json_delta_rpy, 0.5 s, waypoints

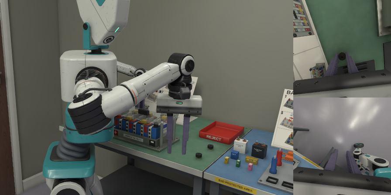R 299 -429 1026, 0 0 -100, -96 27 0, 32. L 331 489 845, 0 0 -100, -77 -63 0, 27. Base. Camera 49 -1261 1399, 18 95 -24, 98 -17 3

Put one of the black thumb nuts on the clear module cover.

{"right": {"position": {"x": 0.1, "y": -0.3, "z": -0.1}, "rotation": {"roll": 0.0, "pitch": 0.0, "yaw": 0.1}}, "left": {"position": {"x": 23.7, "y": -77.6, "z": 56.0}, "rotation": {"roll": 0.0, "pitch": 0.0, "yaw": 0.5}, "grip": 0.00}}
